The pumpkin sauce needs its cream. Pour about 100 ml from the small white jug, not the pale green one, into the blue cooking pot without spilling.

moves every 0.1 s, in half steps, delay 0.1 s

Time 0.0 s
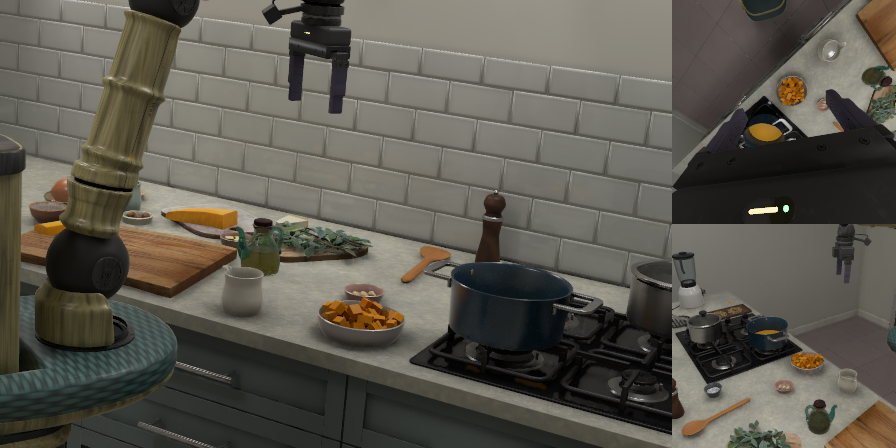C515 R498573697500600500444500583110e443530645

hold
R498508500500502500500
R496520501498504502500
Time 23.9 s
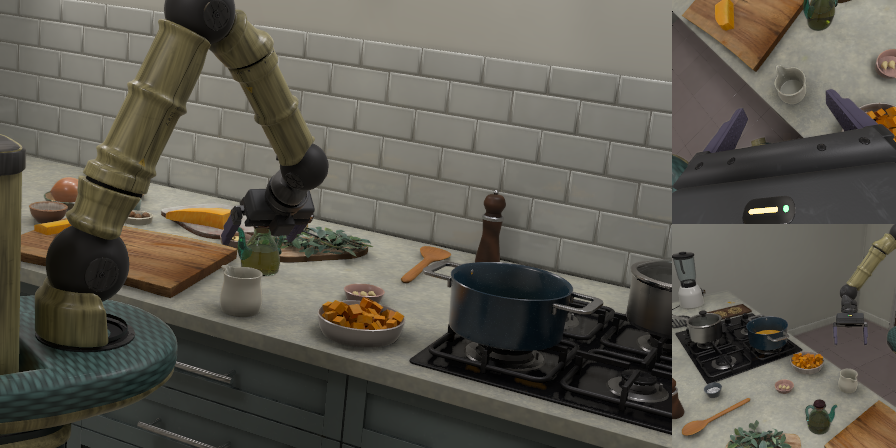C515 R478635715469571564590500543110e455534648

done
